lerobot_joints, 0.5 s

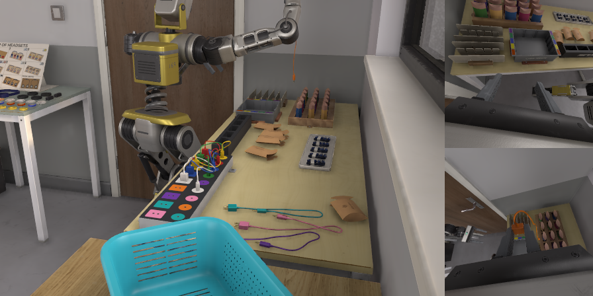R joints 122 65 -57 81 -79 109 8, 414 -380 1278, 62 32 -71, 36 -93 -10, 22. L joints 82 41 -81 114 -77 52 -23, 391 -12 938, 0 -72 -70, -100 1 0, 70. Torso joints 333. Base. Camera -1478 -1189 1320, 80 49 -34, 52 -85 0
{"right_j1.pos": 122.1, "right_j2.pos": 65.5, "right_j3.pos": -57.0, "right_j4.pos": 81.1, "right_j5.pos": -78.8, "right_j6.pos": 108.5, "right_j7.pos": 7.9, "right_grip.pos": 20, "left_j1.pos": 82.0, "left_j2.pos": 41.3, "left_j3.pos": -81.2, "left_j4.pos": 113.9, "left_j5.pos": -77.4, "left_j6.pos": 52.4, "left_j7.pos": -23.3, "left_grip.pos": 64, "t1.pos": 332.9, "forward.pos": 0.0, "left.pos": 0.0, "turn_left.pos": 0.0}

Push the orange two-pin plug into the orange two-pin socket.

{"right_j1.pos": 113.9, "right_j2.pos": 58.1, "right_j3.pos": -53.8, "right_j4.pos": 87.9, "right_j5.pos": -67.6, "right_j6.pos": 104.3, "right_j7.pos": -0.7, "right_grip.pos": 0, "left_j1.pos": 78.0, "left_j2.pos": 37.8, "left_j3.pos": -80.2, "left_j4.pos": 107.5, "left_j5.pos": -76.1, "left_j6.pos": 48.8, "left_j7.pos": -29.0, "left_grip.pos": 64, "t1.pos": 332.9, "forward.pos": 0.0, "left.pos": 0.0, "turn_left.pos": 0.0}
